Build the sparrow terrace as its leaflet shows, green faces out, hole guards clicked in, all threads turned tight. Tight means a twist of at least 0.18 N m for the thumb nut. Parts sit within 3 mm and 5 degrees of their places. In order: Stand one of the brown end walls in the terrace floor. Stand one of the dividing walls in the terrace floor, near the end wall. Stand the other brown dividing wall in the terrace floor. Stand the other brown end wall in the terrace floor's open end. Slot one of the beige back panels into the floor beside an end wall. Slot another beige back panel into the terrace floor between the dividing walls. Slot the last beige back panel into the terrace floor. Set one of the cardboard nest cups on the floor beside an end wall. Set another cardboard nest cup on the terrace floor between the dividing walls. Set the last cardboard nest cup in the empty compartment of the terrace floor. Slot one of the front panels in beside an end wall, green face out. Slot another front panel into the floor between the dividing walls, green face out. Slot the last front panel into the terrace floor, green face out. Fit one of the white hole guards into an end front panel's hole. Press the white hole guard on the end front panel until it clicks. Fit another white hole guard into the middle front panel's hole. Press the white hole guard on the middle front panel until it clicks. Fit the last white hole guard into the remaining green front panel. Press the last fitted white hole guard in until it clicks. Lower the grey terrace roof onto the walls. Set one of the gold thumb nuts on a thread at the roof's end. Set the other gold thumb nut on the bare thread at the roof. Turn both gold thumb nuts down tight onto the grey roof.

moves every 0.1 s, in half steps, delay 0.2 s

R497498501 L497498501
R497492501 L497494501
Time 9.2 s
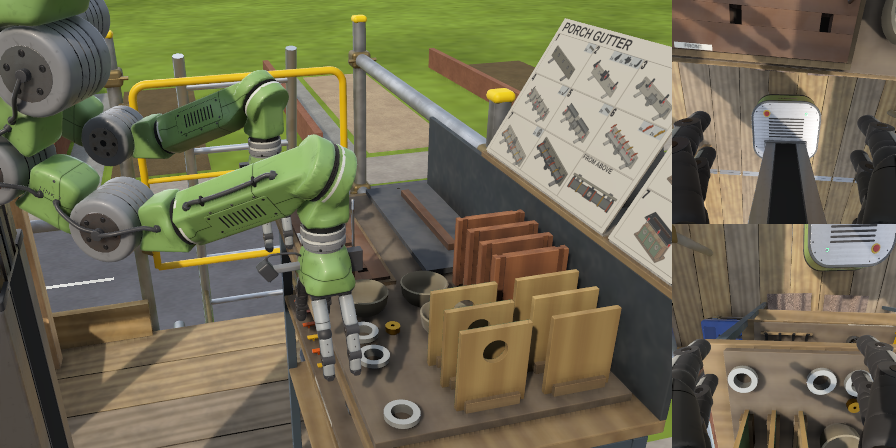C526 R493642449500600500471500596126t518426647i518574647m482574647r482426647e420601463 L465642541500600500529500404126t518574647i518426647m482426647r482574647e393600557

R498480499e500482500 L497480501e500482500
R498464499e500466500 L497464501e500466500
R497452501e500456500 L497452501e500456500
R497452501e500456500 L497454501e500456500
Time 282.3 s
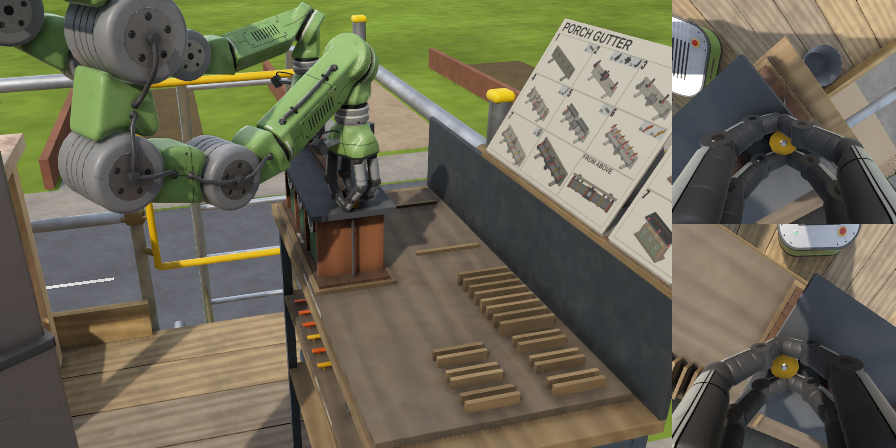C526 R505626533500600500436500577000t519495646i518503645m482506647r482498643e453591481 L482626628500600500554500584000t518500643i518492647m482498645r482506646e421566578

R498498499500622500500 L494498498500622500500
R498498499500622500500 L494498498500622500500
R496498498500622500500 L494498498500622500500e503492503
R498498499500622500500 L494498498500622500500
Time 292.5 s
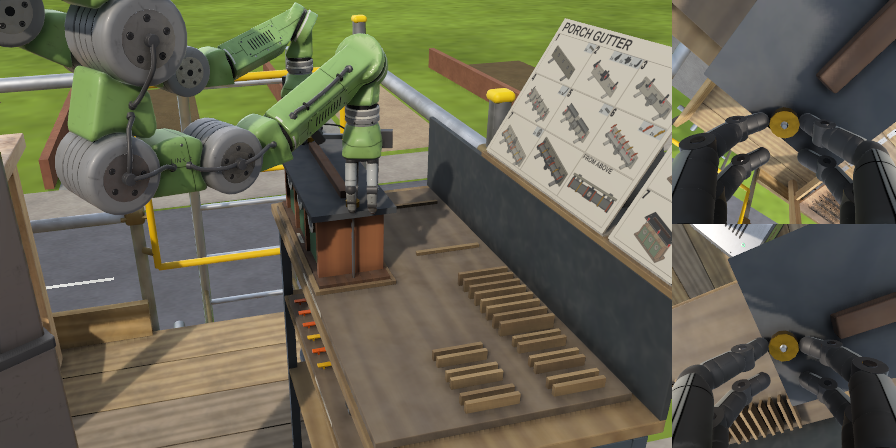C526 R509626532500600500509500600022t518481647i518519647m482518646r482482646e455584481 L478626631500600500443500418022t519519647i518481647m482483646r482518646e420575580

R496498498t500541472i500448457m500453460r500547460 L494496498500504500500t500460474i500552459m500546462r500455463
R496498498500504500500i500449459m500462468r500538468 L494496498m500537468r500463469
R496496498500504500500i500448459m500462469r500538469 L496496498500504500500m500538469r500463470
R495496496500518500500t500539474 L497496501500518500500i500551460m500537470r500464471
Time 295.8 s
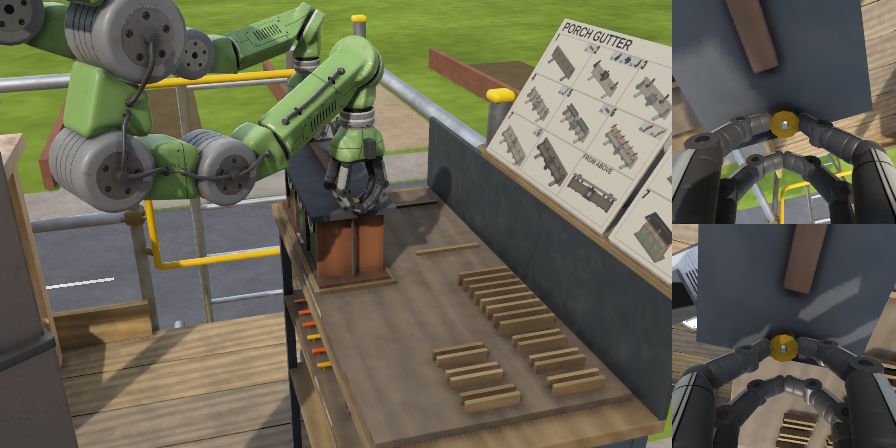C526 R507626528500600500591500542018t517483645i518517645m482505641r482496641e452588478 L483626633500600501403500522018t519517645i518483645m482495641r482504641e423565581

Ri498452466 L501496492500564500500
Rt502535478i498452465 L500496494500542500500i501546468
R497496501t502534479i498451465r500534474 Lt498467481i501545469
Rt501533480i498452466m500467475r500533475 Lt498468481i501544470m500531477r500470478
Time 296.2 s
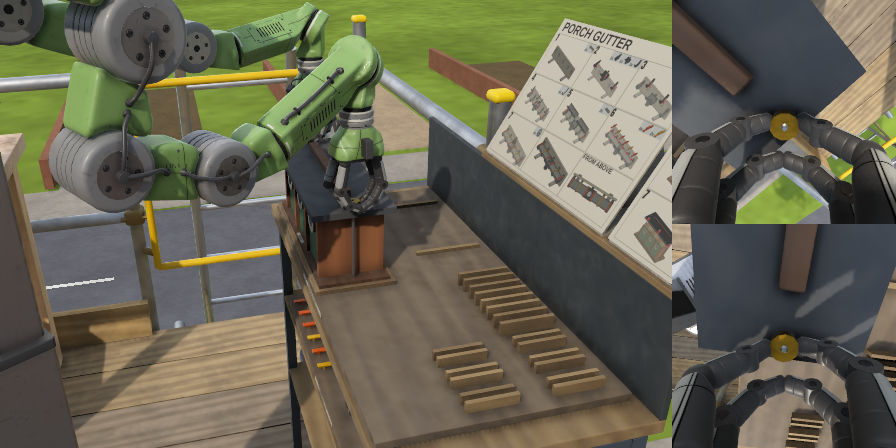C526 R507626528500600500592500540018t517484645i518518646m482505641r482496641e453588478 L484626631500600500420500559016t520516645i518484645m482495641r482504641e424563581

Ri498452466 Lt498468482i501543471m500531478r500470479
Ri498452467m500467476 Lt499475488i501534481m500524485r500477486
Ri498452467r500533476 L497496503501500498500t500491497i500513495m500509496r500491496
Rt501533481i498453467 L497496503501498498500t500501500i500500501m500500501r500500501
Ri498453467r500532476 L495496502501494498500i500499500m500499500r500501500
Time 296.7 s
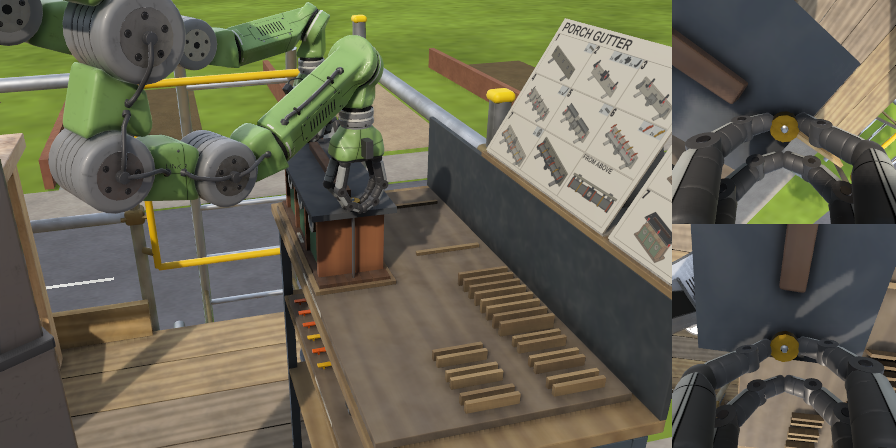C526 R507626528500600500592500540018t517484645i518518646m482505641r482496641e453588479 L484626631500600500424500565016t520516645i518484645m482495641r482505641e425562581

Ri498453467m500468476 L493498501501492498500t499501499i500499499m500499499r500501499
Ri498454468m500468477r500532477 L492498499500492500500t499500499i500499499m500499499r500501499
Rt502533481i498455470m500469478r500531478 L493498497500494500500t499504500i500495500m500493501r500508501
Ri497456470r500530478 L493498497500494500500t499506500i500493500m500487503r500513503
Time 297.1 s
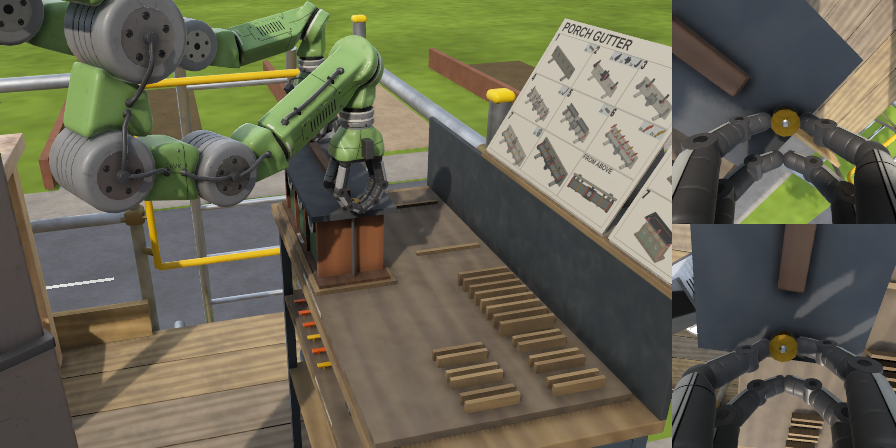C526 R507626529500600500592500540018t517483646i518517646m482505641r482496641e453588479 L485626632500600500421500562024t520520646i518481646m482493642r482507642e424562582

Rt502532482i497456471m500470479r500530479 L489500495500488500500t499507501i500494501m500486504r500514504
Ri497457471 L486498498500462500500t500503501i500497501m500489503r500511504
Ri497457471 L480500500500432500500t500499501m500493502r500507503
Ri497457472m500471480r500529480 L480498502501416498500t500498500r500504501
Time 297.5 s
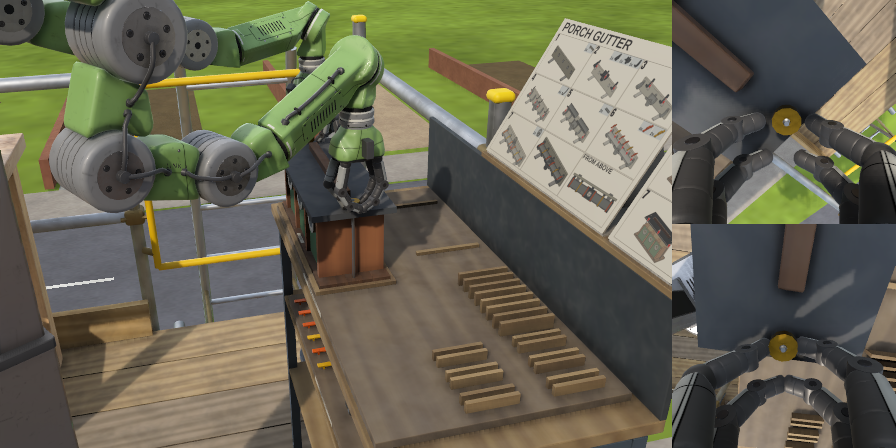C526 R507626528500600500592500540018t518483646i518517646m482505641r482495641e453588478 L484626632500600500413500550037t519527647i518475646m482479646r482521645e424563582

Rt501531482i497457472 L478498500501414498500
Ri497457472 L479498498500414500500
Ri497457472 L481498494500414500500m500499500r500501500
Ri497457472 L480498492500414500500
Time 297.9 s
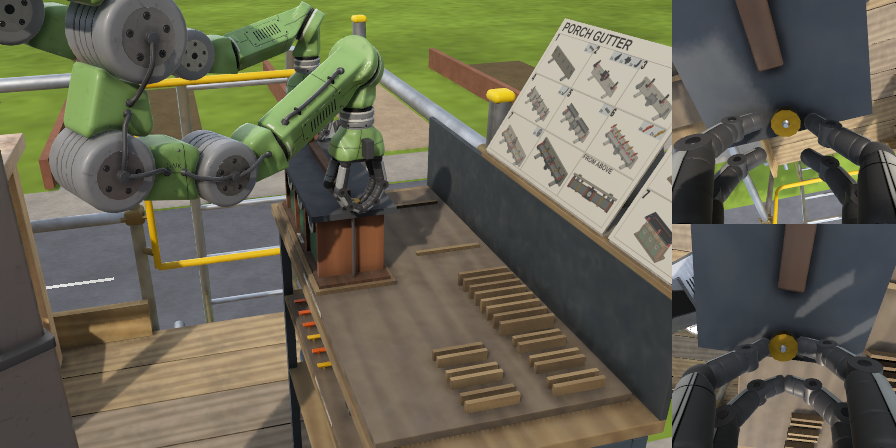C526 R507626528500600500592500540018t518483646i518517646m482505641r482495641e453588478 L482626633500600501400500497035t519525647i518475647m482476647r482524647e422567581

Rt501532482i497457471 L480498492498414499500
Ri497457471r500530479 L482500490498414499500
Ri497457471 L485498489501420498500
Ri497457471 L488498493500450500500
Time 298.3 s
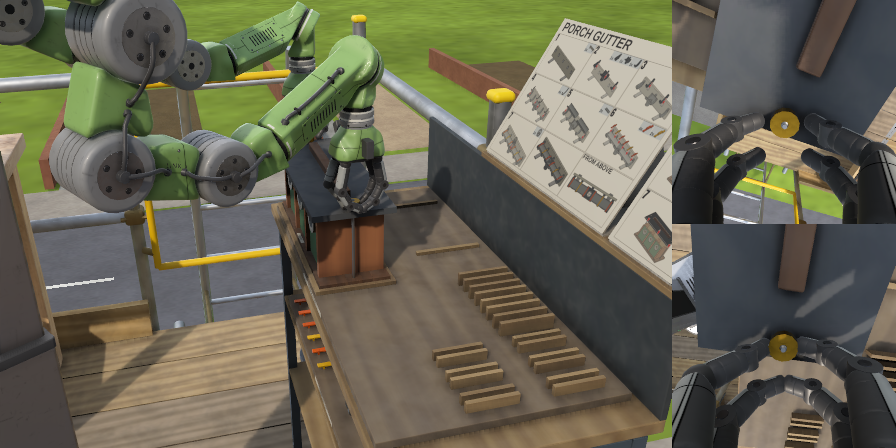C526 R507626528500600500592500540018t518483646i518517646m482505641r482495641e453588478 L479626632500600500421500438035t519525647i518475647m482475647r482525647e420571580

Ri497457472r500529480 L493498497500482500500
Ri497457472
Ri497457472 L494500498500500500500
Ri497457472
